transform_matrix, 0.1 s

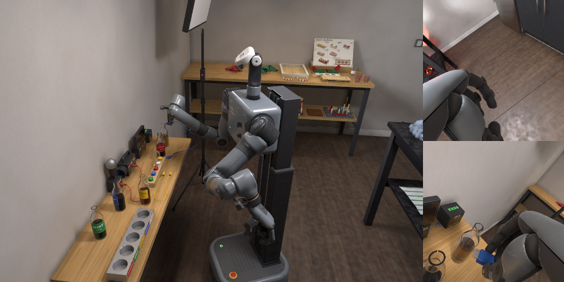R 382 -477 232, 10 -10 -99, -6 -99 9, 11, tips 17 32 123, 25 63 125, 6 57 124, -13 42 56. L 258 581 251, 26 3 -96, 85 -49 22, 10, tips 17 -28 108, 26 -65 109, 6 -44 75, -13 -41 67. Base. Camera 630 1294 1084, -24 -84 -49, -96 28 1
right matrix: 0.993 -0.062 0.101 0.382 -0.052 -0.994 -0.100 -0.477 0.106 0.094 -0.990 0.232; gripper: 0.011; thumb: 0.017 0.032 0.123; index: 0.025 0.063 0.125; middle: 0.006 0.057 0.124; ring: -0.013 0.042 0.056
left matrix: 0.461 0.847 0.265 0.258 0.873 -0.486 0.035 0.581 0.158 0.215 -0.964 0.251; gripper: 0.010; thumb: 0.017 -0.028 0.108; index: 0.026 -0.065 0.109; middle: 0.006 -0.044 0.075; ring: -0.013 -0.041 0.067
base: 0.000 0.000 0.000

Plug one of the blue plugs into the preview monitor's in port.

right matrix: 0.975 -0.200 0.095 0.389 -0.186 -0.973 -0.138 -0.479 0.120 0.117 -0.986 0.259; gripper: 0.000; thumb: 0.019 0.052 0.116; index: 0.024 0.052 0.122; middle: 0.006 0.049 0.120
left matrix: 0.461 0.847 0.264 0.258 0.874 -0.485 0.034 0.581 0.157 0.215 -0.964 0.250; middle: 0.006 -0.044 0.074
